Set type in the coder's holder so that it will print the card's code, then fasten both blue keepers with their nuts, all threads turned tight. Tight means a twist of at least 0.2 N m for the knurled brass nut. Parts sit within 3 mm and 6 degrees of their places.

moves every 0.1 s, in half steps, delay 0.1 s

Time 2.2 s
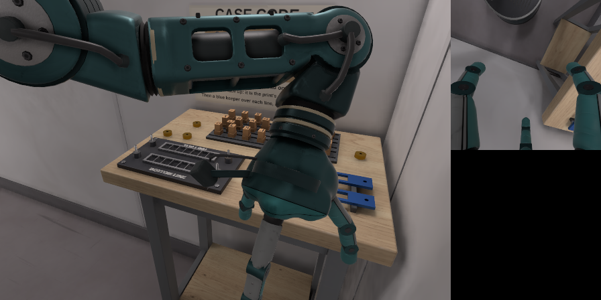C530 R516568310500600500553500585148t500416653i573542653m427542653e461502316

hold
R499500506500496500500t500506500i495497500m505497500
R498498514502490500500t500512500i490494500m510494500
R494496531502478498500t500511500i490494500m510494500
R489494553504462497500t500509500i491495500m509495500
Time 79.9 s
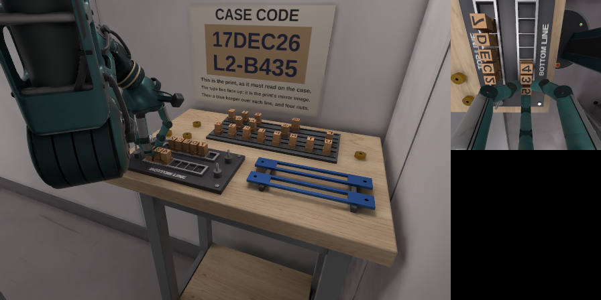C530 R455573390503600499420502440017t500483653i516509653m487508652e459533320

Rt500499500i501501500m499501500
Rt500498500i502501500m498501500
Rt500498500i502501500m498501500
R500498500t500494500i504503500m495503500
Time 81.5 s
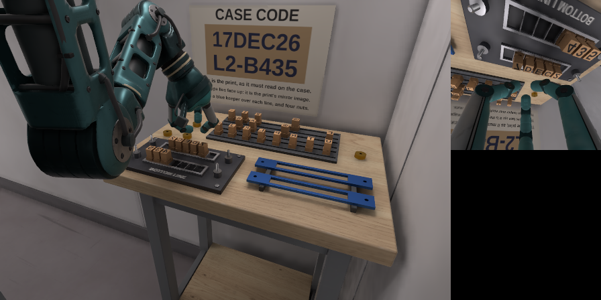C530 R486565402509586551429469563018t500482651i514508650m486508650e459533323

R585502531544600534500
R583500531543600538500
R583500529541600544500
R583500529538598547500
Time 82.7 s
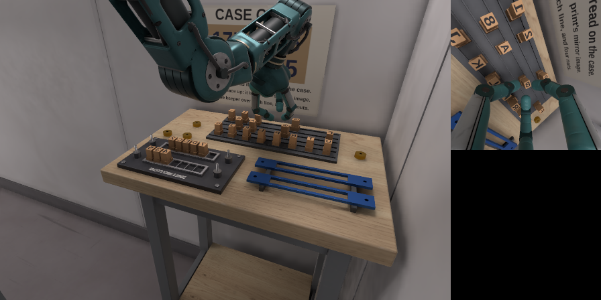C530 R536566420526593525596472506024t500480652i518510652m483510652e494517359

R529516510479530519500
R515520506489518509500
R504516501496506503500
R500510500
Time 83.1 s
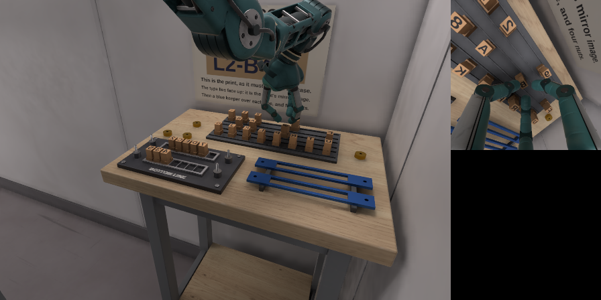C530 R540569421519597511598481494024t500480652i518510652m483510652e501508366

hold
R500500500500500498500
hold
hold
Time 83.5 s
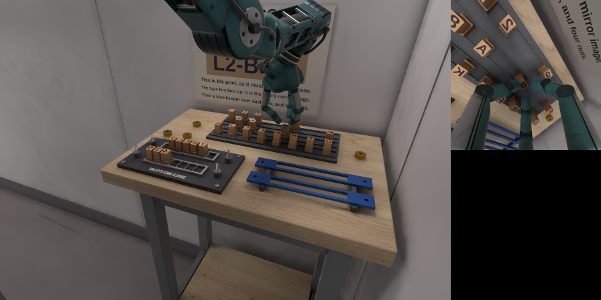C530 R540570421520597511598480494024t500480652i518510652m483510652e500508366

R500504500497500506500
R502508502494500511500
R503514504492500513500
R504520502492500513500
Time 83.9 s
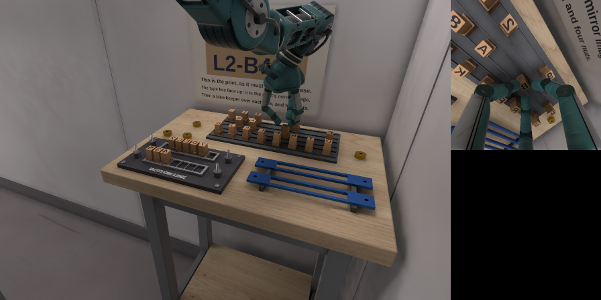C530 R540572422514599508599487495024t500480652i518510652m483510652e504502369

R502520498
R500516498499500504500t500502500i498499500m502499500
Rt500505500i496498500m503498500
R500502500500502500500
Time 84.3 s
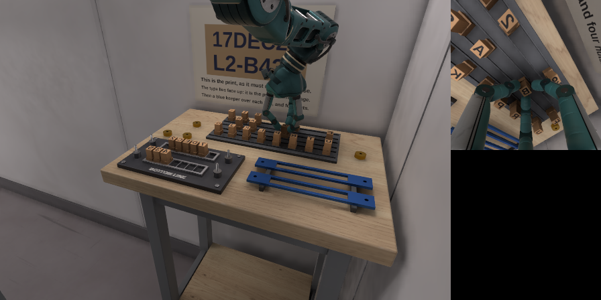C530 R540575421510599506599491495022t500481652i517510652m483510652e508496372

Rt500499500i496498500m499500500
Ri496498500
Ri496498500
Rt500503499i499499499m503498499
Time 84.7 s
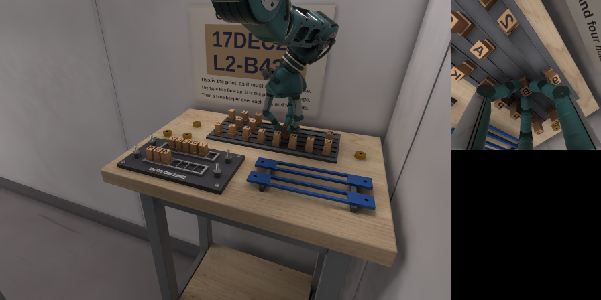C530 R540575422510599506599490494020t500480653i512507653m482510652e508496372

Rt500507498i495497497m507496497
hold
Rt500506498i495497497m507496497
Ri494497497m508496497
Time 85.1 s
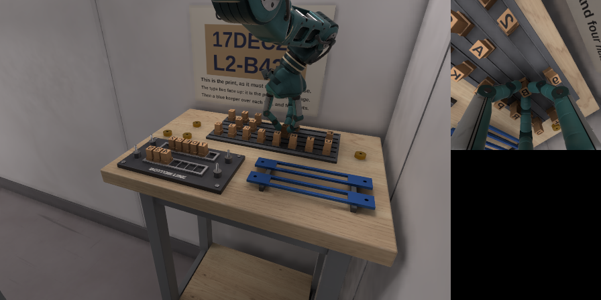C530 R540575422510599506599490494016t500482652i511506651m484509652e508496372

Rt500506497
Rm508496496
R500496500t500507497m508496496
R500486500500504500500i494497497m509495496
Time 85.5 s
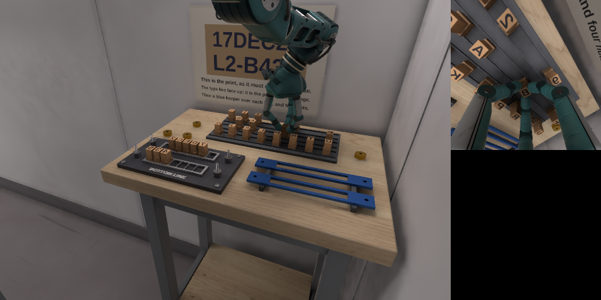C530 R540575422510599506599490494016t500482652i511506651m484509652e508497372

R498472500500510500500
R496458498500516502500
R491448495500522502500
R470456484500530502500t500508496i493496496m510495495
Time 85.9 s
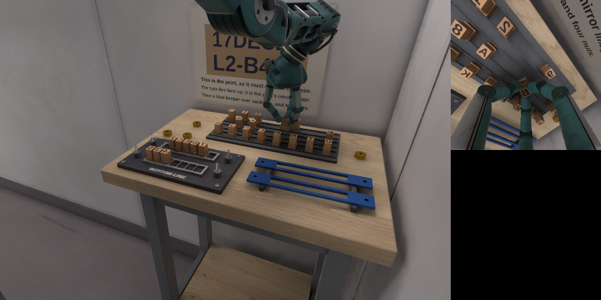C530 R539566421510599505598491483016t500482652i511506651m484509652e505503368

R443474470500534502500t500509496i492496496m511494495
R419490457500538502500m511494495
R407496452500542502500m511494495
R402500449500544502500
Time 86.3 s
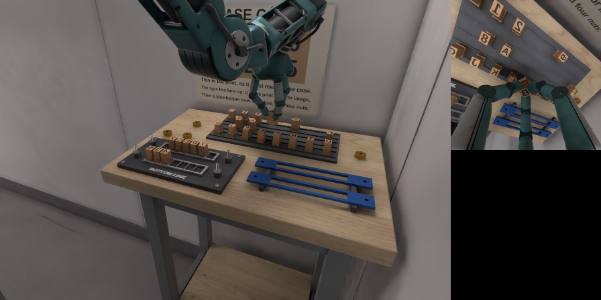C530 R524563413510599502590492457015t500483652i510506651m484509652e491519357

R402502449500544502500
R402502449499544504500
R405502451499544504500
R405502451499542504500
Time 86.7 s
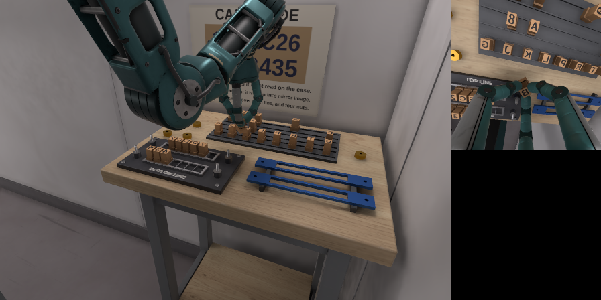C530 R504563402508600499571493430015t500483652i510506651m484509652e475529342

R403502451499542504500
R406500449500544502500
R408500450500544502500
R411500452502542502500i493497496m511495494
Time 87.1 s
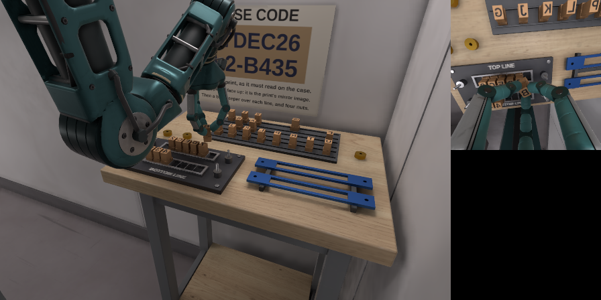C530 R484563391506600497546494411015t500483652i510506651m484509652e461533325

R419502457501540504500m511495494
R440504468499538504500m512495494
R462506481500534502500i493497497m511495495
R483506492500524502500m511495495
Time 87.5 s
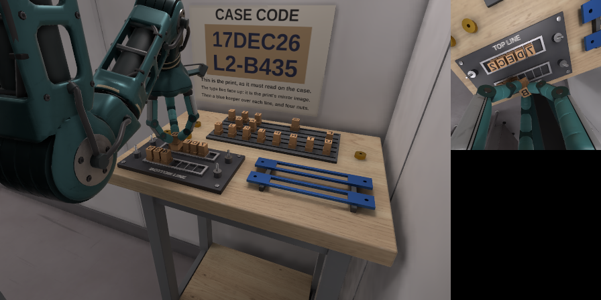C530 R470563384504600496519496402015t500483652i511506651m484509652e456533311

R496504498500516502500m511495495
R500502500500508502500m511495494
Rm512495494
Rm512495494
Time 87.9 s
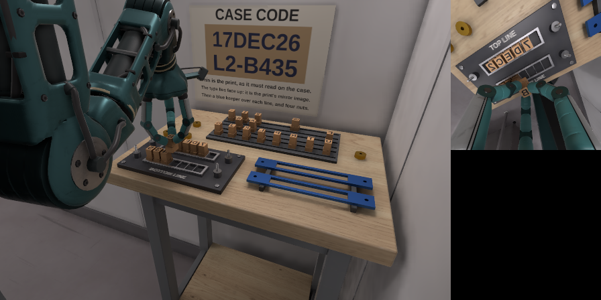C530 R470564384502600496512496401015t500483652i511506651m484509652e456533310

Rm511495495
Rm511495495
R502504502i493497497m511495495
R502510502500500498500i493497497m512495495
R500522500m512495494
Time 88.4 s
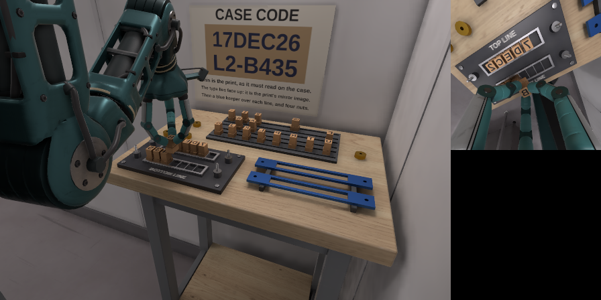C530 R470565384503600496512496401015t500483652i511506651m484509652e456533310

R500532498i493497496m512495494
R500538498i493497496m512495494
R500538500i493497496m512496494
R500528500i494497497m512496495
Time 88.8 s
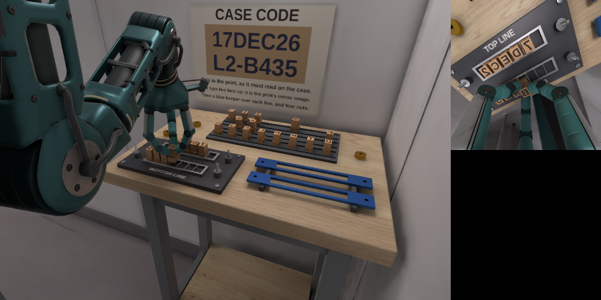C530 R470572384503600496512495401015t500483652i511506651m484509652e455532307

R500516500i494497497m512496495
R500508500i494497497m512496495
Ri494497497m512496494
Ri494497497m512496494
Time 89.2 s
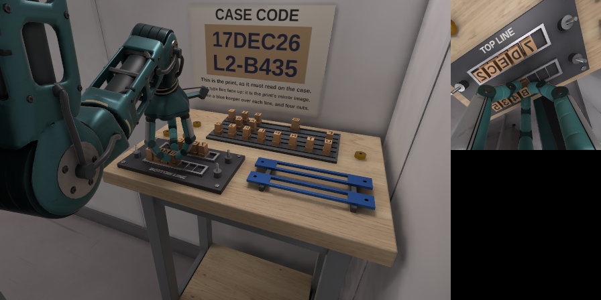C530 R470574384503600496512496401015t500483652i511506651m484509652e455532307

Ri494497497m512496495
Rt500507497i495498498m509497496
Rt500502499i498499499m503499499
R500502498500502500500t500499500i501500500m499500500
Rt500499500i501501500
Rt500498500i502501500m498501500
Rt500498500i502501500m498501500
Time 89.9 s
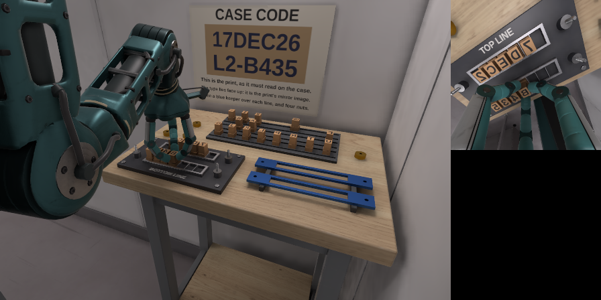C530 R470575384503600496511496401018t500481652i512507651m483510652e455532306

R500498500t500496500i504502500m496502500
R500484500
R501470504i504502500m499500500
R510464519502500498500i505503501
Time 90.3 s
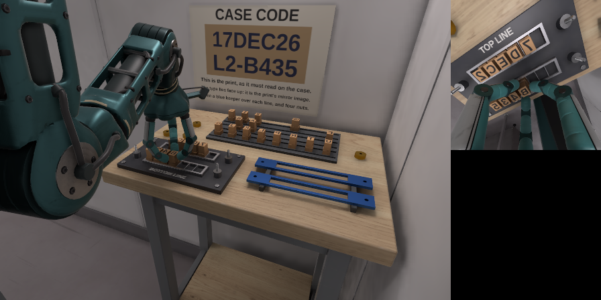C530 R470572384503600496511496401026t500477652i515509651m480512652e455532307

R521468541504500497500m500500501
R537482571506500497500i504502501
R548494595509500495500t500503500i500500501m501499500
R555498608511500495500t500502499i497498499m503498498
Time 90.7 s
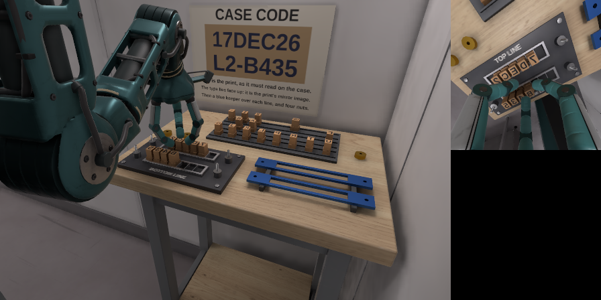C530 R476567395505600500511499401030t500477652i520511652m480512653e459533321

R557500608513500494500t500506498i492495497m508496497
R557500608513500494500t500501500i498499500m501499500
R557498608513500494500t500503499i497498498m504498499
R557498608513498494500t500498502i503502502m497502502
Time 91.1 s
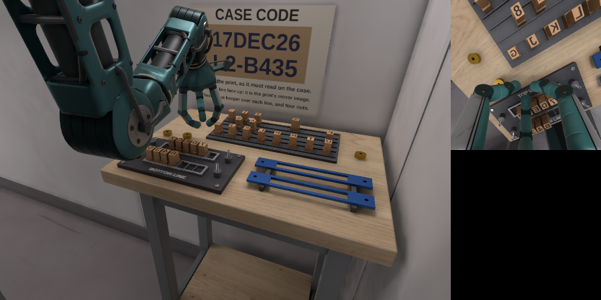C530 R487567418509599508511507401020t500481651i515509651m484509651e465531339

R557500608513498494500t500499501m498501501
R555502606513500494500
R550502597513500496500
R539504574510500497500
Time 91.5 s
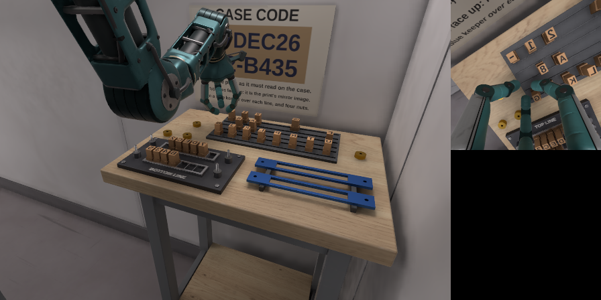C530 R499567441513598516512514402024t500480652i517510653m483510652e472525356

R526506548508500497500
R511508522
R501508506
hold
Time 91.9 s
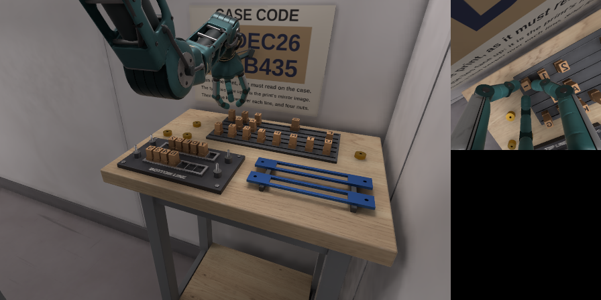C530 R504569451514597520513518402024t500480652i517510653m482510652e474522361

hold
hold
R500504500
R500510498
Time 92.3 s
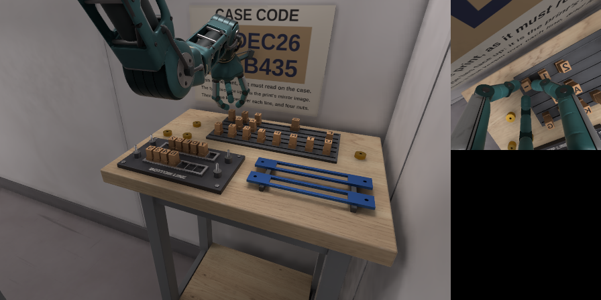C530 R504569451514597520513518403024t500480652i517510653m482510652e474522360

R500518498
R500522500
R500522500
R500518500t500503500i497498500m502499500
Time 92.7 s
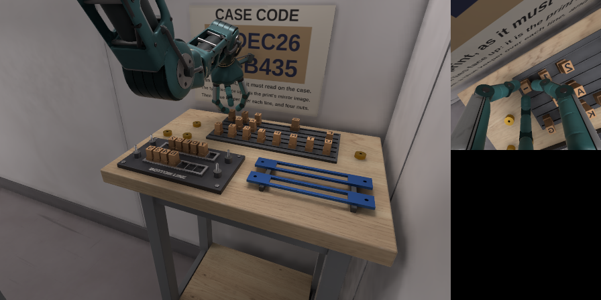C530 R504573450514597520513518403024t500480652i517510653m482510652e474523360

Rt500505500i495497500m504498500
R500504500500502500500t500503500
Rt500499500i495497500m499500500
Rt500504498i497498498m503498498
